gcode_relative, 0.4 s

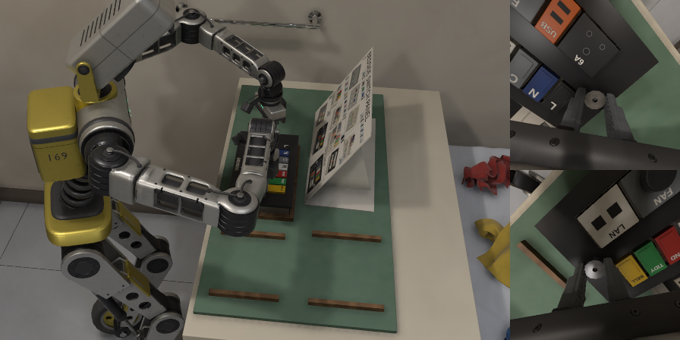R 420 -115 87, 0 0 -100, 71 71 0, 25. L 505 118 86, 0 0 -100, -19 98 0, 27. Base. Camera 99 -1337 1311, 18 72 -67, 97 -24 1

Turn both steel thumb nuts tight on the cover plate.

T1 G91 G1 X-0.5 Y0.8 Z-0.1 A0.0 B0.0 C-43.8 S21.3
T2 G91 G1 X0.0 Y0.0 Z0.0 A0.0 B0.0 C-44.2 S20.8
